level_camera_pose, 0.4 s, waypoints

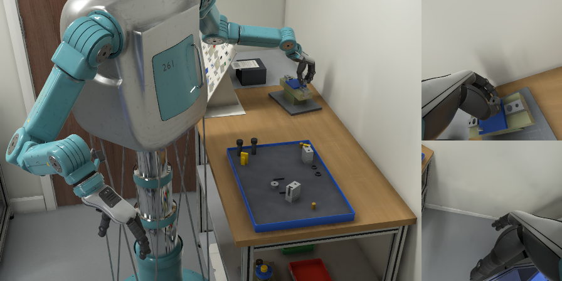R -195 795 893, 0 100 0, 86 0 -51, 96, tips 15 -12 123, 21 106 124, 4 106 125. L 362 930 1981, -2 100 0, -77 -1 -63, 15, tips 16 -34 123, 24 -64 125, 5 -64 124. Base. Camera 1888, 0 52 85, 100 1 0
R451699473500600500586500449096t500500500i500500500m500500500 L591733745498600500423499437015t500500500i500500500m500500500 B500500500

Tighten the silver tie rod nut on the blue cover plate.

L591732746499600500400499492000t502475490i497512496m500512495
